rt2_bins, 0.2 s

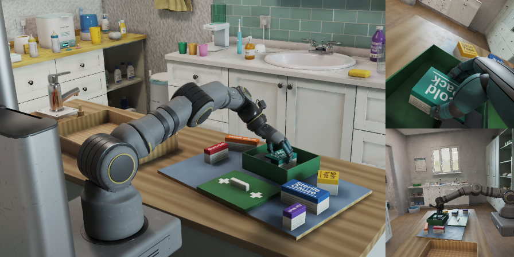R 654 -91 59, 32 -7 -94, -21 -98 0, 54, tips 13 4 104, 18 71 105, 4 71 105. Base. Camera -587 -741 657, 74 58 -34, 61 -79 -3

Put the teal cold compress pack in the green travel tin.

0 128 129 138 128 128 128 73 128 126 128 128 130 128 128 130 128 128 128 128
